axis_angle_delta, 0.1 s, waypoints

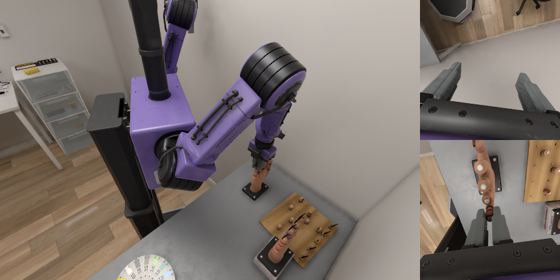R 389 -112 204, 0 0 -100, 42 -91 0, 13. L 250 500 598, 0 0 -100, 0 100 0, 94. Base. Camera 45 -566 816, 22 72 -66, 96 -28 1

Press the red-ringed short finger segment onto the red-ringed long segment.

right position: -0.1 -0.1 -1.4; rotation: 0.80 0.59 0.06 0.3; gripper: 0.0
left position: 0.0 0.0 0.0
base: 0.0 0.0 0.0
